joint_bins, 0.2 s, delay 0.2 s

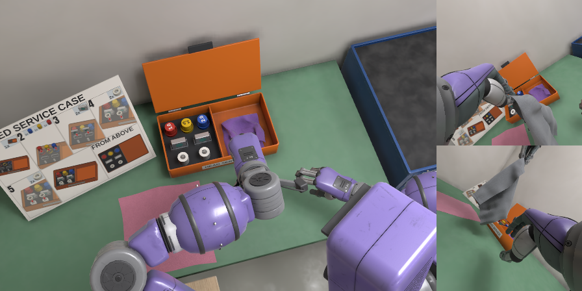R joints 71 73 -97 141 -32 -36 93, 373 -98 112, 46 34 -82, 65 50 57, 44, tips 15 17 124, 23 76 125, 6 76 125, -10 40 66. L joints 135 43 -93 134 65 -82 86, 432 62 337, 24 -3 -97, -96 13 -24, 0, tips 14 -40 124, 22 -49 125, 5 -46 124, -12 -47 122. Torso joints 494. Base. Camera 69 255 1300, 39 -13 -91, -38 -93 -3

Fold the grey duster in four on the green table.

131 128 131 125 137 139 149 90 128 130 128 128 126 128 128 126 128 128 128 128 128 128 128 128 128 128 128 0 128 128 128 128 128 128 128 128 128 128 128 128 128 128 128 128
